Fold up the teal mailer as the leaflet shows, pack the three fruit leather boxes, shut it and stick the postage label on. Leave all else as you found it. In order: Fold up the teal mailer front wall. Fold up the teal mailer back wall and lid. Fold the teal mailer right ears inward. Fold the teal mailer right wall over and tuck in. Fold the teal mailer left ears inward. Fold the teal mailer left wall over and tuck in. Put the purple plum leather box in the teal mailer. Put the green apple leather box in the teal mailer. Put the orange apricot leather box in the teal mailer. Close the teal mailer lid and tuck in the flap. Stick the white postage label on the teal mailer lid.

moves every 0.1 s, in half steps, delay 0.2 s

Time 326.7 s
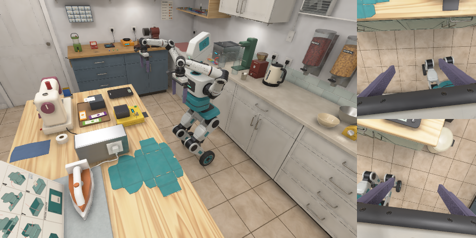C536 R424680699500600500446500584128e483629741 L511669543500600500446500584128e582626547

hold
R500496500 L500496500
R500488500e500488500 L500488500e500488500
R500478500e500476500 L500476500e502476499
R500466500e500464500 L500466500e502464499
R500456500e500458500 L500458500e500458500
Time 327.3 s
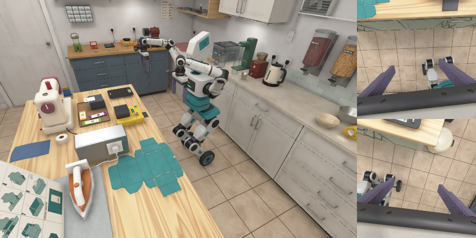C536 R424678698500600500446500584128e483628741 L510667543500600500446500584128e582625547

R500448500e501454497 L500448500e498454504
R500450500e501456497 L500450500e498456504
R500456500e500458500 L500456500e498458501
R500460500e500460500 L500460500e500460500
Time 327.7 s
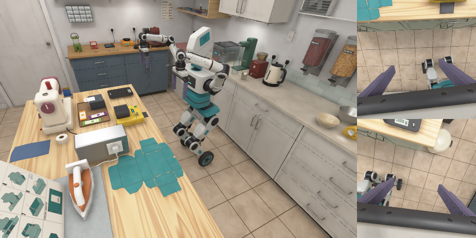C536 R424667699500600500446500584128e483619741 L511657543500600500446500584128e581616547

R500460500e500460500 L500460500e500460500
R500460500e500460500 L500458500e500460500
R500462500e500460500 L500460500e500460500
R500462500e500460500 L500462500e500460500
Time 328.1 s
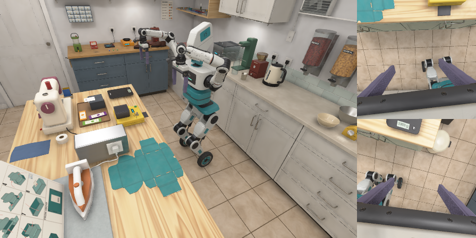C536 R424658699500600500446500584128e483610741 L511648543500600500446500584128e581607547

R500460500e500460500 L500462500e500460500
R500458500e500460500 L500460500e500460500
R500460500e500460500 L500460500e500460500
R500462500e500460500 L500460500e500460500
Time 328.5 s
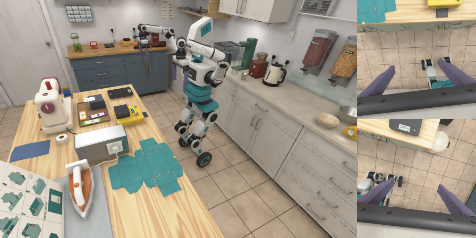C536 R424649699500600500446500584128e483601741 L511639543500600500446500584128e581598547

R500462500e500460500 L500462500e500460500
R500462500e498460501 L500462500e502460499
R500462500e498460501 L500462500e502460499
R500466500e499462503 L500466500e502462496
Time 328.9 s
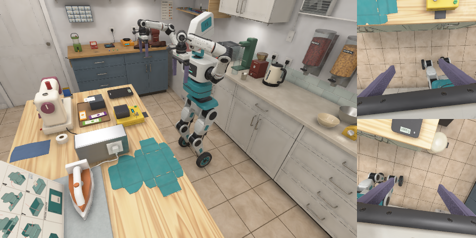C536 R424641699500600500446500584128e484592741 L511630543500600500446500584128e581589547

R500476500e500468504 L500476500e502468496
R500488500e499482503 L500488500e503482498
hold
hold
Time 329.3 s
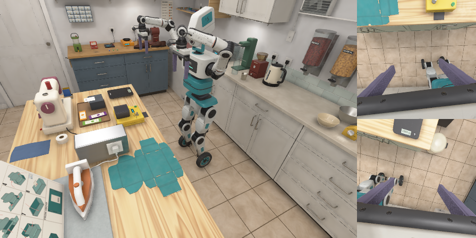C536 R424634698500600500446500584128e483584741 L511624543500600500446500584128e582581547

hold
B500500505
B500500512
B500500521
R499498498 B500500529
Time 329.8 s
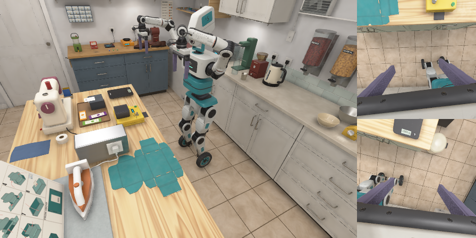C536 R424634698500600500446500584128e483584741 L511624543500600500446500584128e582580547

L502500499 B500500537
B500500544
R501500497 B500500551
B500500557
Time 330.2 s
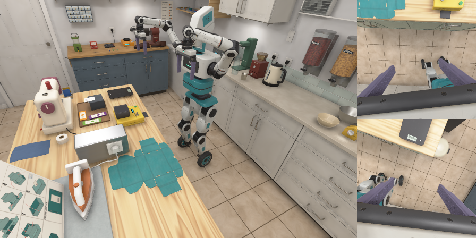C536 R420634686500600500439500579128e476584734 L521624539500600500439500579128e592580549

L502500499 B500500563
B500500568
B500500572
B500500575
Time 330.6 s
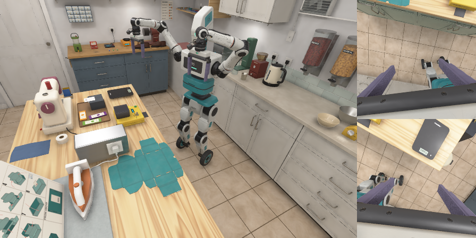C536 R417634661500600500426500567128e464583718 L542624534500600500426500567128e610580555

B500500578
B500500580
B500500581
B500500582
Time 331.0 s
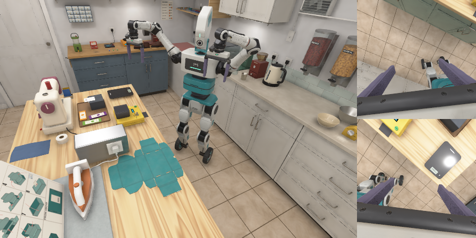C536 R420634628500600500413500549128e452583693 L570624532500600500413500549128e631580569

B500500581
B500500579
R500500500 B500500577
B500500574
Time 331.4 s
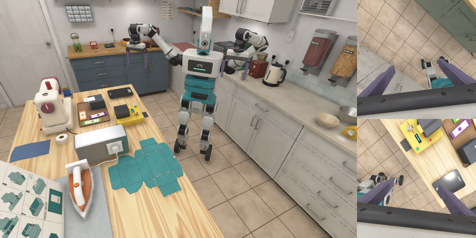C536 R431634593500600500403500526128e446583665 L601624538500600500403500526128e651580589

B500500570
B500500565
B500500560
B500500554
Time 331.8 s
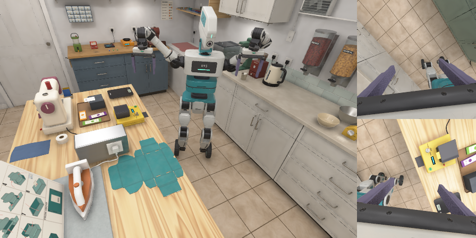C536 R449634565500600500400500503128e447583638 L626624550500600500400500503128e664580611

B500500547
R498500501 B500500540
B500500533
B500500525
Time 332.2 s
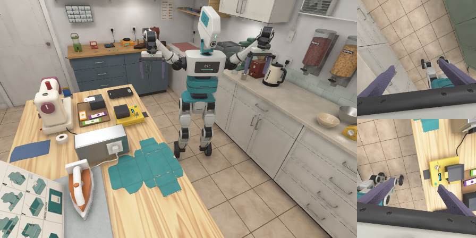C536 R466634547500600500401500486128e452583619 L643624562500600500401500486128e670580628

R498500501 L499500498 B500500516
L498500497 B500500508
B502500502
B506500500
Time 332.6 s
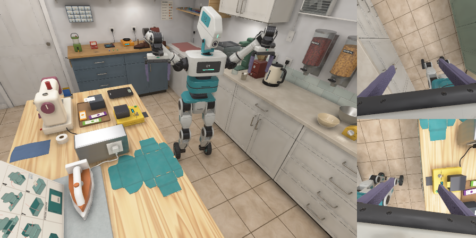C536 R475634540500600500402500478128e455584611 L650624569500600500402500478128e671580637

L500500500 B512500500
B518500500
B525500500
B531500500
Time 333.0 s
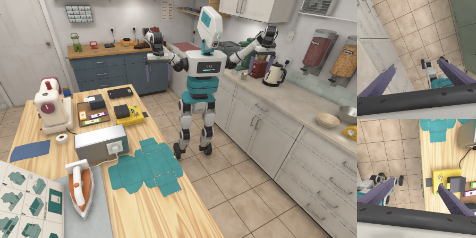C536 R475634538500600500402500478128e455584608 L651624567500600500402500478128e672580634

B536500500
B540500500
B545500500
B550500500
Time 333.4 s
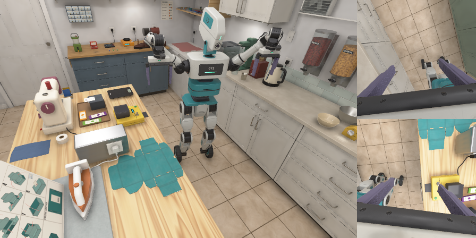C536 R478634525500600500402500478128e458584595 L654624554500600500402500478128e675580622

B555500500
B559500500
B562500500
B565500500
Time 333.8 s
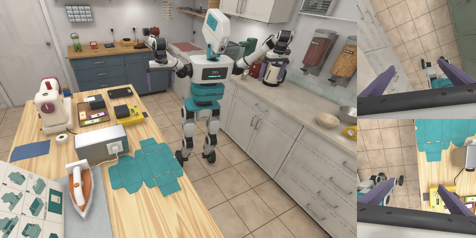C536 R483634504500600500402500478128e463584574 L658624533500600500402500478128e679580601

B567500500
B569500500
B571500500
B572500500
